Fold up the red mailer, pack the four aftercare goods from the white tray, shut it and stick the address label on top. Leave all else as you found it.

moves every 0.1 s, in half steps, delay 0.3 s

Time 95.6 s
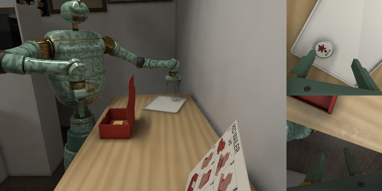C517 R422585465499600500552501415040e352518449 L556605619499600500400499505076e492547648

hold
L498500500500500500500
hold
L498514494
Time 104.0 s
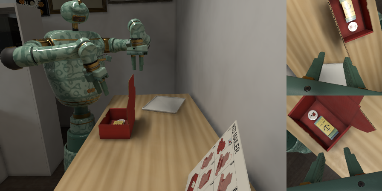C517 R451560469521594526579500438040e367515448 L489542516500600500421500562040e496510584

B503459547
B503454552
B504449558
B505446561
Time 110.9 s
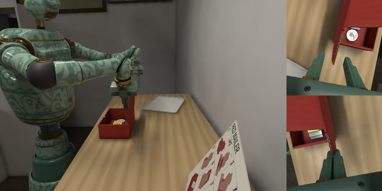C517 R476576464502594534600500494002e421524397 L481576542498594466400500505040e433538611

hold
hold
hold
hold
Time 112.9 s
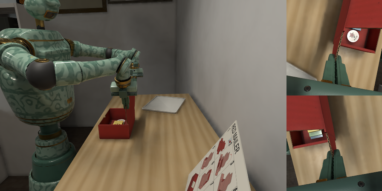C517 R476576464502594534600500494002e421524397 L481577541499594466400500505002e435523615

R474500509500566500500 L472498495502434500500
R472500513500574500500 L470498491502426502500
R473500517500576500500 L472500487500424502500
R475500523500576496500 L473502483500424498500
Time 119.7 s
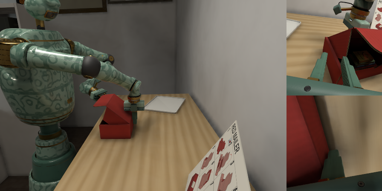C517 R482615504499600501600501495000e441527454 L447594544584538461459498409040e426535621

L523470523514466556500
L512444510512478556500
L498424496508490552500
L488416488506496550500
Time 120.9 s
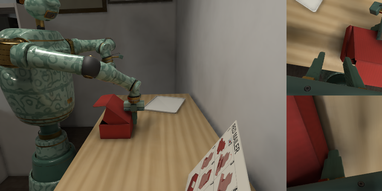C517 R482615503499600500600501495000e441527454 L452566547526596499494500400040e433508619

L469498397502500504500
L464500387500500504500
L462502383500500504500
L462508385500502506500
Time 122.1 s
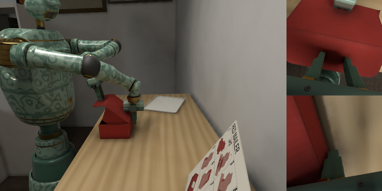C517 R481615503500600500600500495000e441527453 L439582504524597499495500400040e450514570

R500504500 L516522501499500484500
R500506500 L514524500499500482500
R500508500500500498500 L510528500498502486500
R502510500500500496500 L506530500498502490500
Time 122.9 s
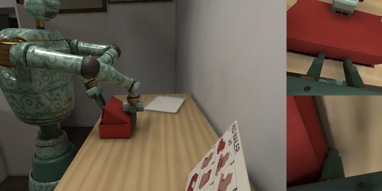C517 R481617503503600501600497495000e440527453 L441593504542591498495500400040e450521566

R508514498499500484500 L500522502500500502500
R508512500498500486500 L498510500500500504500
R508512498498500488500 L490492502500500510500
R506512498498500490500 L484478501502502514500
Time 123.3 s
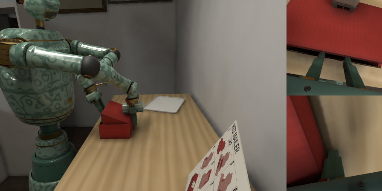C517 R483618503511599500599489495000e441527452 L440599504541591498495500400040e449526565

R504512498 L490482502
L496494500
hold
hold
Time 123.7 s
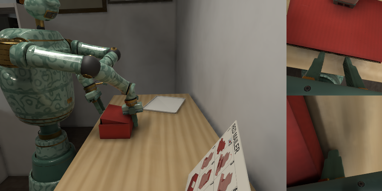C517 R484619503516599499599484495000e441527452 L437597504535594498495500400040e449524566

L506478500501500516540
L514460500501500532500
L532474499501498534500
L544500497501500528500
L532526497501500518500
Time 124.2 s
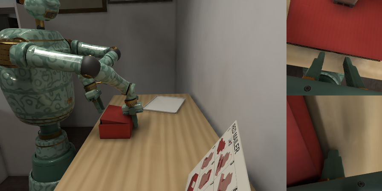C517 R484619503516599499599484495000e441527452 L438593504527596499495501400067e450521570

R502500496 L514544500
R504470488 L502544500500500502500
R507434476500502494500 L498536500e492534502
R504412448501502480500 L498526500
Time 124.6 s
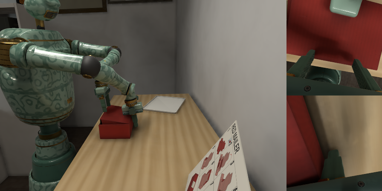C517 R484619503516599499599484495000e441527452 L445595504509600500495501400080e449525573

R495408420499502466500 L498520500
R483418399497504458500e482428387
R478436391498504452530e468462379 L500498502500500500480
R474464393498500438500e454532372 L500468510500500502500
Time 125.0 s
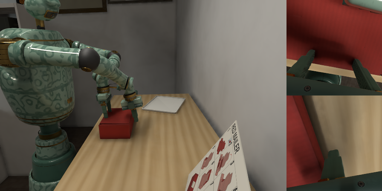C517 R484605495526596499596474494000e442510438 L445603504509600500495500400080e448531573

R469484397495498422500e436596370 L501440520500500504500
R465494397495498416500e414626383 L502438546502500506500
R458500389495498416500 L501448576502500506500
R456502384498494432500e389574408 L499464596502500506500
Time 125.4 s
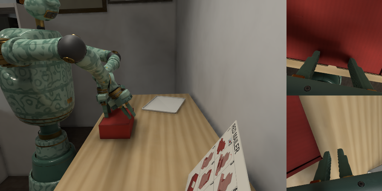C517 R479594471564577496577436494030e431516409 L445599505508600499495500400060e449526576

R456502382500490452500e375538406 L499476606502500506470
R460504377501486472500e369504412 L499482604
R466504375503484484500e368480424 L499484602502500504500
R470500375502484490500e374470442 L501486588502500504500
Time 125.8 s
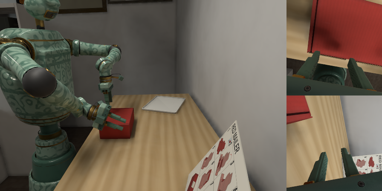C517 R471594446594533497533406497030e407532388 L446589523504600500495500400057e445519596

R472498373502484494500e391462458 L500488570502500504500
R472500371504480496500 L499494542
R472500377506478500500 L500498514
R470502377508476508500
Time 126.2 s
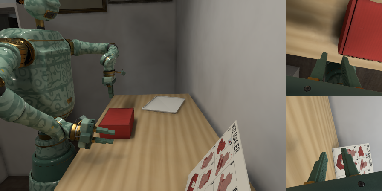C517 R464594418597521508522402499030e381526374 L445586543501600500495500400030e436517614

R470500379508474514500
R468500381507472516500
R468500389509474518500
R473502409507478516500
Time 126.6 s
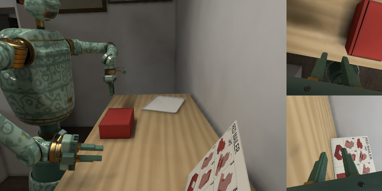C517 R458594390594523526524403498030e368519372 L445585546500600500495500400030e435516616

R480500435506482512500
R489500468504490508500
hold
R500498502
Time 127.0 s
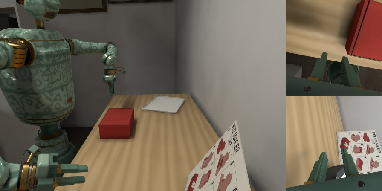C517 R452594367585531543536407498030e371520372 L445585546500600501495501400030e435516616

hold
hold
hold
B501497500
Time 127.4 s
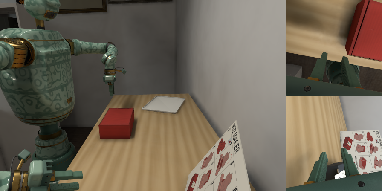C517 R451594365583533546538408498030e371521372 L445585546500600500495500400030e435516616

B502488500
B505476500
R500504494 B507465500
B508460500
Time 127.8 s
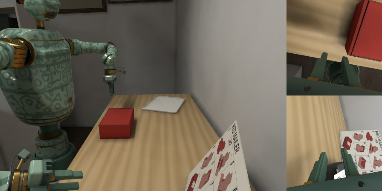C517 R452594363583533545538407498030e372521370 L446585545500600500495500400030e436516613

B508460500
B507466500
B505477500
B502489500
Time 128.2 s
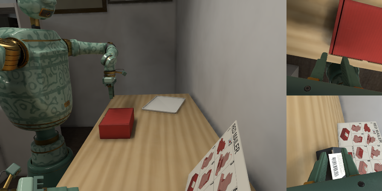C517 R454594345583533546538407498030e374521353 L448585527500600501495501400030e438516597

hold
hold
hold
hold
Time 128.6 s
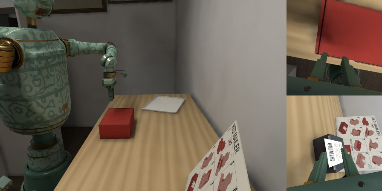C517 R455594339583533546538407498030e375521347 L449585521500600501495501400030e439516590

hold
hold
R510522494499502476500
R524546487497504456500
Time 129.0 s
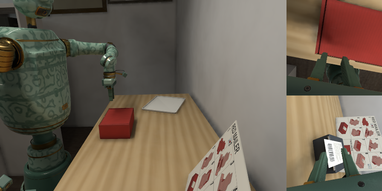C517 R455594339583533546538407498030e375521347 L449585521500600501495501400030e439516590

R534544499497502462500
R538526513497502474470
R524510513498502486500
hold
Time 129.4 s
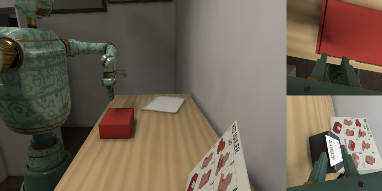C517 R459601338588514544517401499030e386537353 L449585521500600501495501400030e439516590

hold
R500498500
R500492500500500502500
R502484500500500504500
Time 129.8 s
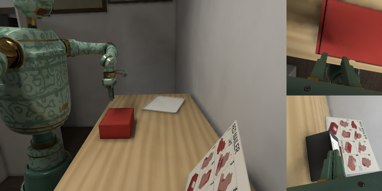C517 R462603340590509544510401499000e388542356 L449585521500600500495501400030e439516590

R504472498500500510500
R506462498501500516500
R508454500502500514500
R510452508500500510500
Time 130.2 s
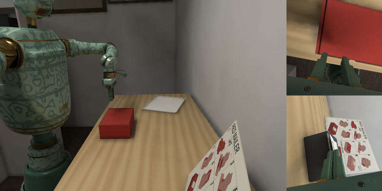C517 R463599340589512544514401499000e387536353 L449585521500600501495501400030e439516590

R502468550500500508500
R495484596
R492490624500500502500
R492490632500500504500
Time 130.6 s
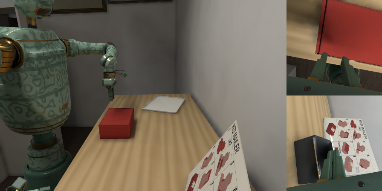C517 R465590344588520544523403498000e380523348 L449585521500600501495501400030e439516590

R492490632
R492492632502500504500
R492494634
R492492632500498504500
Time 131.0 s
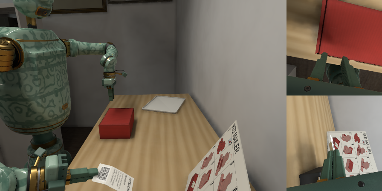C517 R463588372587523543526403499000e371518346 L449585521500600501495501400030e439516590

R492492632500498504500
R490494632500500504500e552524510
R492492632500500504500e566528514
R494492630500500504500e575538522
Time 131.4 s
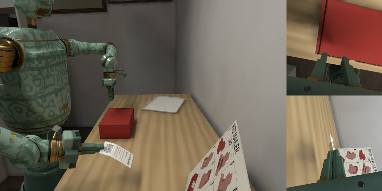C517 R461587402586525544529404498000e375520347 L449585521500600501495501400030e439516590

R492494630500500504500e587546533
R492494630498500504500e593552545
R492494630500500504500e594560561
R490494632500500506500e592566577
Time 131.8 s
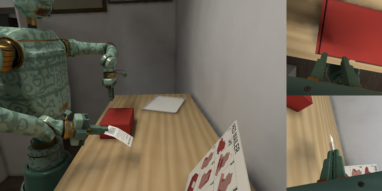C517 R459585432585528544532405497000e392529352 L449585521500600501495501400030e439516590

R492494630e581570587
R492492624500500504500e569566596
R493492606e551554588
R493494584502500502500e534542573
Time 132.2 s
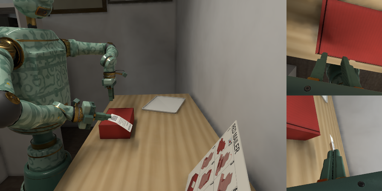C517 R458584461584531544535406498000e412543369 L449585521500600501495501400030e439516590

R495498544
R498498512
hold
R500498500500498500500
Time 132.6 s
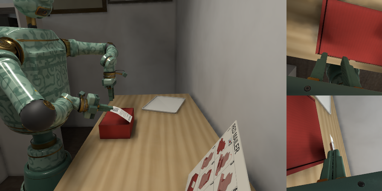C517 R456583479584532544537407497000e420553384 L449585521500600500495500400030e439516590

R500500500
hold
hold
hold
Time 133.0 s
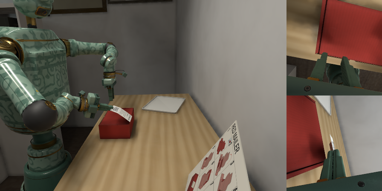C517 R456583480583532545537407498000e420552384 L449585521500600500495500400030e439516590

hold
R498498498
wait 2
R500500500
hold
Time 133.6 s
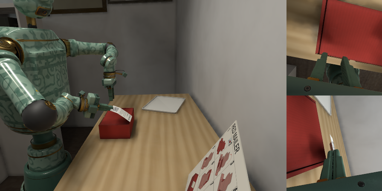C517 R456583479583532545537407497000e420552384 L449585521500600500495500400030e439516590

B499502500
B497510501
B493521502
B490530503
B489534504
B488535504
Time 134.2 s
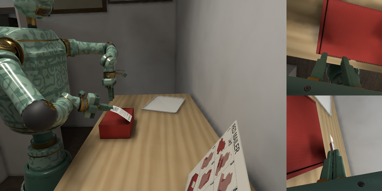C517 R456583482583532545537407497000e419552389 L448585523500600501495501400030e437516595

B489532504
B492524503
B495515502
hold
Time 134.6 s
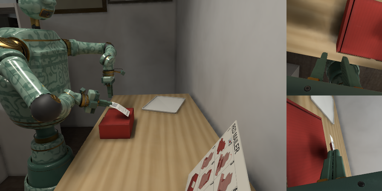C517 R452583499583532546537407498000e416552405 L443585541500600500496500400030e432516612

hold
hold
hold
hold
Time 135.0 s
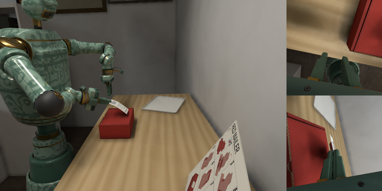C517 R450583505583532546537407498000e415552409 L442585547500600500497500400030e430516616

hold
hold
R500508498 L515502472500500498500
R500516496 L534506445
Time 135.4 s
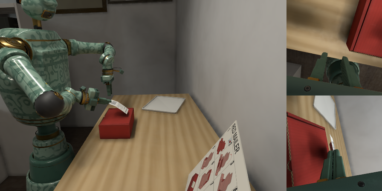C517 R450583505583532546537407498000e415552409 L442585547500600500497500400030e430516616

R500520494 L549510422500500496500
R498520498 L555510408498502494500
R494524500 L557510402498502494500
R492528502500500496500 L559510400498502494500
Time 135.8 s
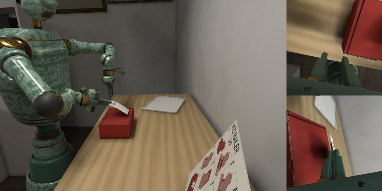C517 R450585504583532546537407498000e414553408 L447586538501600501497501400030e437517605

R488534500500500492500 L561510400498500492500
R484534499500500488500e488524512 L557516404498500492500
R484530501499500484500e487524516 L543538423
R488526502499500484500e488522514 L528560451498502496500
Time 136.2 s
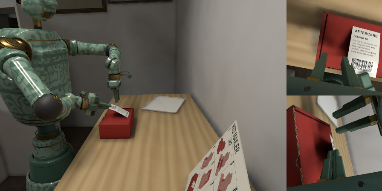C517 R449591504583530546535406498000e412557409 L460589517505600501495501400030e444520583

R492516502500500490500 L513560476
R496504502 L502546494
L500526500
L500508500
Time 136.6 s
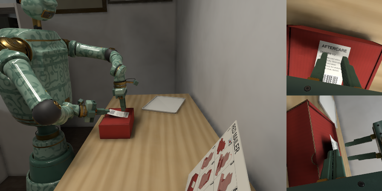C517 R446598504586522546525403498000e410561412 L469599503508600500495501400030e444528569

hold
hold
R498498500498500500514
hold
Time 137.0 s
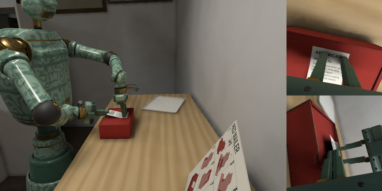C517 R446598504586521546524403498000e409561412 L469603502508600500495500400029e444530569

R498500500500500500500
R498500500
R496496498
R492492496
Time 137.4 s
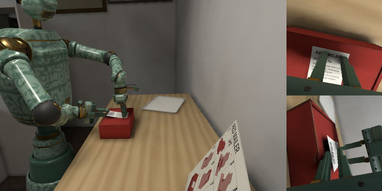C517 R446598504587521545524403499014e409561412 L469603502508600500494500400029e444530569

R480488489
R467486481
R467486461500500500526 L496496500500500504500
R478486435e480468443 L492484502500500514500
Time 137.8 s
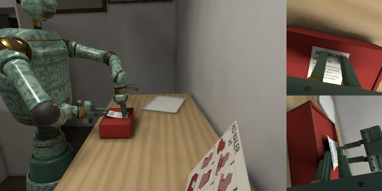C517 R444597503586521546524403499014e408561411 L469603502508600500494500400029e444530569

R491486414e478448427 L482480501501500516500
R497486404e471436421 L466492503
R503486400e465428423 L466508503
R513484398e448428424 L480520501
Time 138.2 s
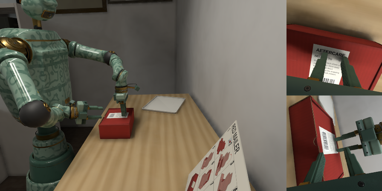C517 R439594490586521546525403499040e403555398 L467601502500600500495500400030e444529568

R519484401502500500540e434430430 L492512502
R521486401e428434440 L492486500
R519486411e431444454 L480478501
R514488428 L462492503
